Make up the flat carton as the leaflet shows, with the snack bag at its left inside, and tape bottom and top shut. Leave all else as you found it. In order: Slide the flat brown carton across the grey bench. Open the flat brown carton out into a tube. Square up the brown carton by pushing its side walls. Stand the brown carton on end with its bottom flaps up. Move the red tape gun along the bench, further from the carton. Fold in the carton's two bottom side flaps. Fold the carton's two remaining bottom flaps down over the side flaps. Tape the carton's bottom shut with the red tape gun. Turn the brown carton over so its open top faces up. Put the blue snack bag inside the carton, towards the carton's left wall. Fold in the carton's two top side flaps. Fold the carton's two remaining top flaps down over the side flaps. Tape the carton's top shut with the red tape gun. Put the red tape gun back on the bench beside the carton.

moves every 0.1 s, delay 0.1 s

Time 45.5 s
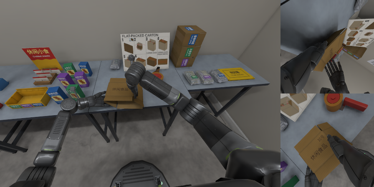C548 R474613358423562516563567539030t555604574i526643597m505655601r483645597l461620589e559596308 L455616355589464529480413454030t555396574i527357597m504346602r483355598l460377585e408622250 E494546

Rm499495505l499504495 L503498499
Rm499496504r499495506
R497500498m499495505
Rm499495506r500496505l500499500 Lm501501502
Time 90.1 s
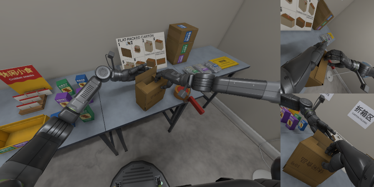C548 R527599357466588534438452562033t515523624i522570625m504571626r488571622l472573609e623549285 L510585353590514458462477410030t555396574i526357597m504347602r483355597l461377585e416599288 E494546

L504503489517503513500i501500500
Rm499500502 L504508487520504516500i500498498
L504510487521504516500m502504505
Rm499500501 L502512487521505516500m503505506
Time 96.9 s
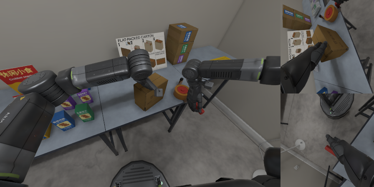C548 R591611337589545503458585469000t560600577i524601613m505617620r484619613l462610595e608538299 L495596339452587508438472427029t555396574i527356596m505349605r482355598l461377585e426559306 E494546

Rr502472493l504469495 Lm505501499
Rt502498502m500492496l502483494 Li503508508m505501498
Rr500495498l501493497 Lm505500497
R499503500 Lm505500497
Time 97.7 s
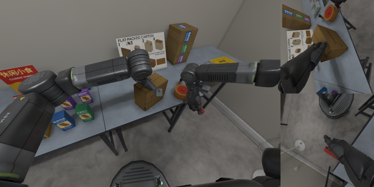C548 R591622337589545501457585471000t565596580i523581605m505585611r487578606l468568591e607546302 L495596339452588507438472427030t555396574i526355595m506347599r482355598l461377585e426560306 E494546

R501544501 Li504509510
R504537501e498526502 Lm502501502
R510523503e503520497 Li505508509m501501502
R518511505 Li505509510m501501503
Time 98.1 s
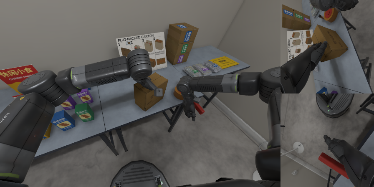C548 R592639337589545499457585471000t565596580i523581605m505585611r487578606l468568591e605556304 L495596339452588507437472427030t555396574i526355596m506347600r482355598l461377585e426559306 E494546

R523502507
R524499507 Lm500502503
R519495506 Li506510509m500502503
R513492504 Li506509508
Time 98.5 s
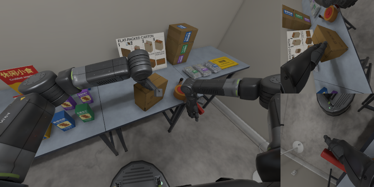C548 R601641340589545499457585472000t565596580i523581605m505585611r487578606l468568591e608556301 L495596339452587507437472427030t555396574i526356597m506347602r482355598l461377585e426560306 E494546

R506494502 Lm500502503
R501497501 Lm500501501
Li506510509m500500501
hold
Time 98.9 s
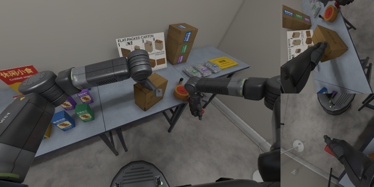C548 R604639340589545499456585472000t565596580i523581605m505585611r487578606l468568591e609556300 L495596339452588508437472427030t555396574i526356596m505347602r482355598l461377585e426560306 E494546

Li507510509m499501501
Li507511510m500501501
Lm500500499
R499499501 Li507510509m500501501
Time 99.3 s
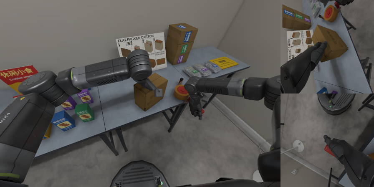C548 R604639340589545499457585472000t565596580i523581605m505585611r487578606l468568591e609556300 L495596339452588508437472427030t555396574i526356596m505346602r482355598l461377585e426560306 E494546

hold
R499500501
Li507509509
hold
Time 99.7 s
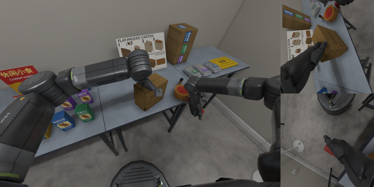C548 R604639341589545499457585472000t565596580i523581605m505585611r487578606l468568591e609556300 L495596339452588507437472427031t555396574i526356595m505346601r482355598l461377585e426560306 E494546

Li508509510
Ri499487493m500485492r501487492l501490493 Li508510510m499502502
Li507512512
Ri500488492m500486492r501487492l501490493 Lm499502503
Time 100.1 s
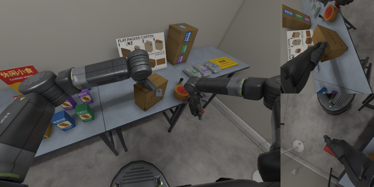C548 R604639341589545499457585472000t565596580i522571600m505573605r487568600l469560586e609556300 L495596339452588507437472427031t555396574i526356596m504346601r482355598l461377585e426560306 E494546

Ri500500501m500489490r500489490l500503503
Rm500490490r500491490 Li508512512m500502503
Ri500503502m500491489r500492489 Lm500504504
Rm500493489r500494489 Lm500505505
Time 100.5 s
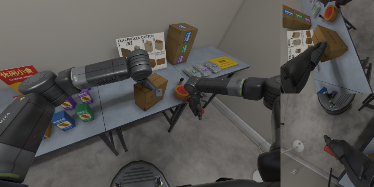C548 R604639341589545499457585472000t565596580i523571600m504560593r487556588l469563589e609556300 L495596339452588508437472427030t555396574i526356597m504347602r482355598l461377585e426560306 E494546

Rm501493489r501494489 Li508513511m500504504
Ri500497498m500500499r500498497l500497498 Li507513511m500501500
Rm500500499r500500499 Li508512511m501501500
Ri500496497m500499498r500500499 Li508511510
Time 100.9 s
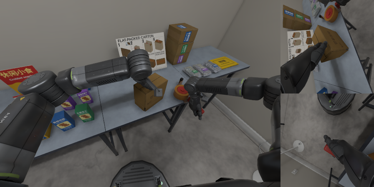C548 R604639341589545499457585471000t565596580i523569599m505556587r488552581l469561587e609556300 L495596339453588508437473427029t555396574i527357597m504347602r482355598l461377585e425560306 E494546

Ri500496497m500499498l500497498 Lm501502502
Ri500495497m500499497l501497498 Li507511510
Ri500495496m500499497r500499498l501497498
Rl501497498
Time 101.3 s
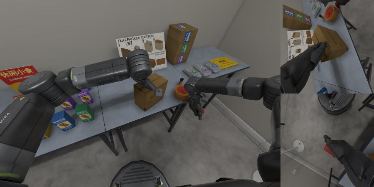C548 R604639341589545499457585471000t565596579i523565596m505554586r488551580l470558585e609556301 L495596339453588508438473427030t555396574i527357597m504347601r482355598l461377585e425560306 E494546

Ri500497497m500498497r500499498l500498498 Lm501502503
Rr500499498
Ri500497497l500499499
Rm500499497r500499498l500499499 Lm502502502
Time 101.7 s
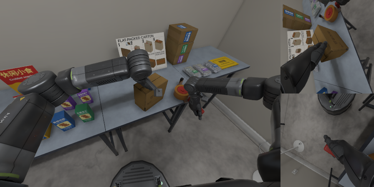C548 R604639341589545499457585471000t565596579i523563596m505553585r488550580l470557583e609556301 L495596339453588508438473427030t555396574i527357597m504347602r482355598l461377585e425560306 E494546

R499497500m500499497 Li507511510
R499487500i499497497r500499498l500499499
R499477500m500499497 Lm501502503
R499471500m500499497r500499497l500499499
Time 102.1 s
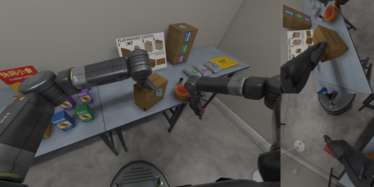C548 R604635340590544498457585471000t565596579i522561595m505552584r488549579l470556582e610554300 L495596339453588508437473427030t555396574i527357597m504347602r482355598l461377585e425560306 E494546

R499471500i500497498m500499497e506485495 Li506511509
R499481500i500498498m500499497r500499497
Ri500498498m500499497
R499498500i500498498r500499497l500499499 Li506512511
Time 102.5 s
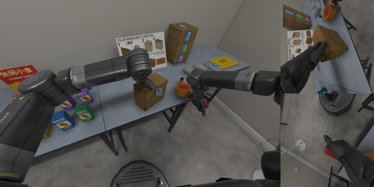C549 R604627340590544499457586471000t565596579i522558592m505549583r488547578l470556582e611549298 L495596339453588508438473427030t555396574i527356596m504347602r482355598l461377585e425559306 E494546

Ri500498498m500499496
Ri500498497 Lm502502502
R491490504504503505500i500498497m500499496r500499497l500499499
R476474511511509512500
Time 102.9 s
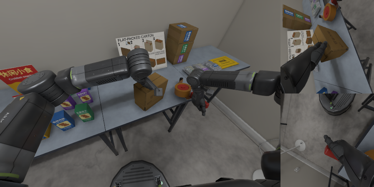C549 R603626341589546498456585472000t565596579i522557591m505548582r488546578l470556581e611549298 L495595339453588508438473427030t555396574i527357596m505347602r482355598l461377585e425559306 E494546

R464459517516514517500i500498497m500499496 Li506512512
R461454518517517520500i500498497m500500496r500500497
R462455517515518521500m500500496 Li505512512
R462456516513518523500i501498497m500500496r500500497 Li505512511m501501502
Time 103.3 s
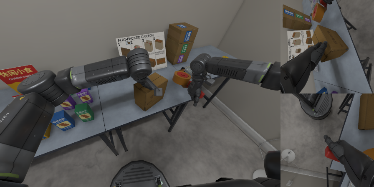C549 R588611347574567491433574501000t565596579i522555588m505545581r488545577l470557582e614544295 L495595339453588508437473427030t555396574i527356597m505347602r482355598l461377585e426559306 E494546

R463456515511518523500m500500496e504488492
R465457514509519523500e504488493 Lm501501501
R466457514507519524500i500498497m500500496r500500497
R467460514505519524500 Lm501502501
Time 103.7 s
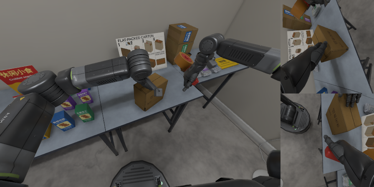C548 R572595353546587483417549527000t565596579i522554587m505544580r488544577l470556581e614540294 L495596339453588508437473427029t555396574i527357597m504348604r482355598l461377585e425560306 E494546

R469461514503518524500 Lm501500500
R471462514501518524500m500500495r500500496 Lm501500499
R473464513499518524500 Li506511510m501499498
R474466513498518524500
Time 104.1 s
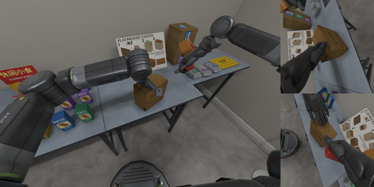C548 R559581358509596475415521549000t565596579i522554586m505544580r488544576l470556581e614540294 L495596339453588508437473427029t555396574i527357597m504348604r482355598l461377585e425560306 E494546

R476469514497517523500i500498497e501502499 Lm501499498
R478470514495516523500r500500496e500502500 Li505510510m501499497
R480471514494516524500l500499499e501503499 Lm501499497
R481474514492515523500 Lm501498495
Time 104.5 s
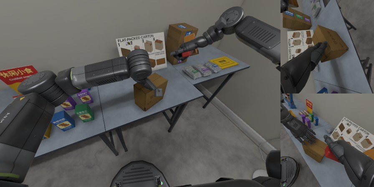C548 R549569363470590468426499567000t565596579i522553586m505544580r488543576l470556581e613541295 L495596339453588508437473427029t555396574i527357597m504348604r482355598l461377585e425560306 E494546

R484475515491515523500 Lm501497494
R485477516491514523500l500499499 Li506510510m501497494
R488480516490514523500m500500495 Lm502497494
R489482516489513523500r500500496 Li506510510m502500499
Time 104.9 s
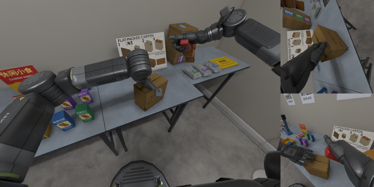C548 R542559369436569465443489582000t565596579i522553586m505544580r488543576l470555581e613545296 L495596339452588507437472427032t555396574i527356596m504344596r482355598l461377585e425560306 E494546

R490484516488512523500l500499499e499524502 Li506510509
R491485516488511522500e497532503 Lm502502503
R493488516487511522500e495535505 Lm503502503
R494489516487510523500r500500496l500499499e494534503 Li505511510m503502504
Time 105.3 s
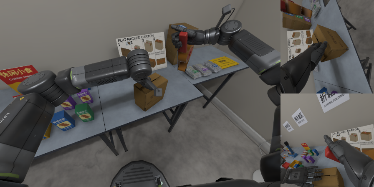C548 R537552376413537467461490592000t565596579i522553586m505543579r488543575l470554580e612557298 L495596339453588507437472427031t555396574i527356596m504344596r482355598l461377585e425560306 E494546

R495491516487510523500e493535502 Lm503502504
R497492516487509523500e491536501 Li505511511m503503504
R498493515487508523500m500500496l500499499e488537501 Li505512511m503503504
R498494515486508524500r500500496e486537500 Lm503503504
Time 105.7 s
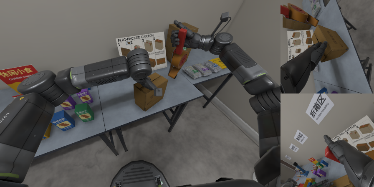C549 R536548383403499475475498597000t565596579i522553586m505543578r488542574l470554579e608571298 L495596339453588508437473427031t555396574i527357597m504345598r482355598l461377585e425559306 E494546

R499495512489506519500i500498497m500500496e487530499 Li505511511m503503505
R499497506495503509500l500499499
R499497501499501502500m500500496r500500497
Rm500500496r500500497 Li505511510m502504504
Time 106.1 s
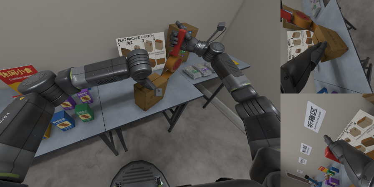C548 R536547387404479482480505598000t565596579i522552585m505542578r488541573l470553578e604579298 L495596339453588508437473427031t555396574i527357597m505345600r482355598l461377585e425560306 E494546

Rl500499499
R499498499501500498500m500500496r500500497 Lm502504505
Rr500500497
R494497495500500498500m500500496l501499499 Lm501504505
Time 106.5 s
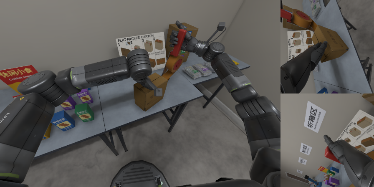C548 R536547386404480482481505598000t565596579i522552585m505542577r488540573l470552577e604579298 L495596339453588508437473427030t555396574i527357597m505346601r482355598l461377585e425560306 E494546

R485496487497499498500r500500497e504502496
R480495483496499498500m500500496e504504494
R482496485i500498497r500500497l500499499e504503495 Li505510509
R486497488500500498500m500500496e504500496
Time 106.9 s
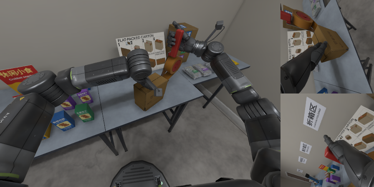C548 R530546381404480482480509598000t565596579i522552585m505541577r488540572l471551577e606581296 L495596339453588508437473427030t555396574i527357597m505346601r482355598l461377585e425560306 E494546

R488499490r500500497e504500497
R490498492m500500496r500500497l500499499e503500497
R493498495r500500497e502500498 Lm501504504
Rm501500495r500500497e501499499
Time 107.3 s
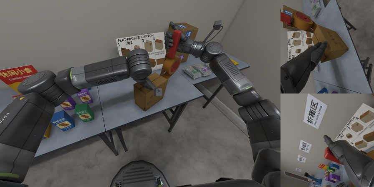C548 R527546378403483481480508598000t565596580i522551584m505540576r488539571l471551576e607580296 L495596339453588508437473427030t555396574i527357597m504346601r482355598l461377585e425560306 E494546

Ri500499497l500499499 Lm501505505
Rr500500497
R497498499
R494496499i500499497l500499499
R490493499497500501500r500500496
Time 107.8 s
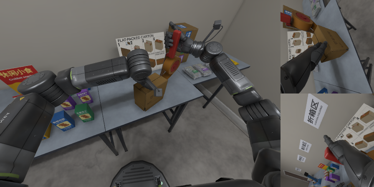C548 R526546379403483481480507598000t565596580i522550583m505539576r488538571l471550575e606580296 L495596339453588508437473427029t555396574i526357597m504347602r482355598l461377585e425560306 E494546

R489488498497499500500
R489483497498500500500m500501495l500499499
R491480495499500500500i500499497
R492479494499500500500
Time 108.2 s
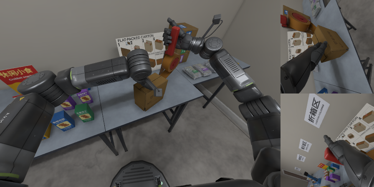C548 R524541378403486481479507598000t565596580i522550582m505539576r488538570l471549574e606576298 L495596339453588508437473427029t555396574i526357597m504347602r482355598l461377585e425560306 E494546

R492478494499500500500l500499499 Li506509510
R492478494499501500500i500499497m500501495e504485502
R491481493500501498500e505484501 Li506509509
R490485492502500496500l500499499e504486501 Li506509508
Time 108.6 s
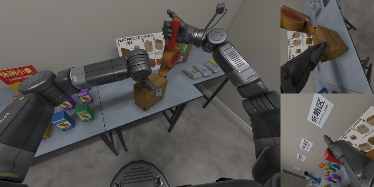C548 R522534376402490480480505598000t565596580i522550581m505538575r488538570l471549573e607571299 L495596339453588508437473427029t555396574i526358599m504347602r482355598l461377585e425560306 E494546

R487490490503500495500i500499497m501501495e503490500
R486495490503500495500e503493499 Li506507506
R486498490503501495500m500501495e504495497
R487498489504501495500i500499497l500499499e504494498 Li506507505
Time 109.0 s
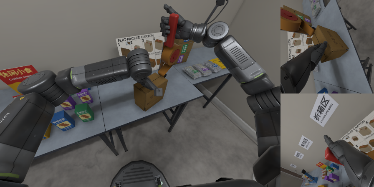C548 R517532372402498480480502598000t565596579i522551580m505538574r488537570l471548573e608568299 L495596339453588508437473427029t555396574i526358599m504347602r482355598l461377585e425559306 E494546

R487500489504500495500e504494498 Li507506505
R487501489503500495500e503494499 Li507506504
R487501490503500495500r500501496e502494499 Li507506504m502503504
R487502489504500496500e502494499 Li507506503
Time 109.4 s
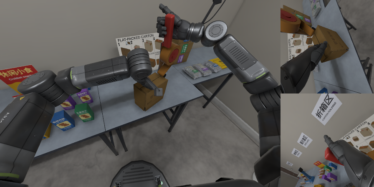C548 R512533368402504480480498598000t564596579i522551579m505538574r488537570l471547572e609565299 L495596339453588508437473427029t555396574i526358599m504347602r482355598l461377585e425559306 E494546

R487502490504500496500i500499497 Li507505502
R487502490504500495500l500499499 Li507505502
R488503490503500496500 Lm501503504
R489503491502500497500
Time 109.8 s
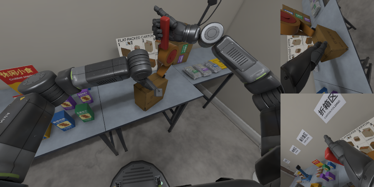C548 R507534364402510481480494598000t564596579i522551579m505538574r488537570l471547572e610563299 L495596339452588507438472427031t555396574i527356594m505345601r482355598l461377585e426560306 E494546

R490504491502500497500m501501495 Lm501503503
R490504492502500497500 Lm501504505
R493504495 Li506507507m500505505
Rl500500499 Li506507508m500503504
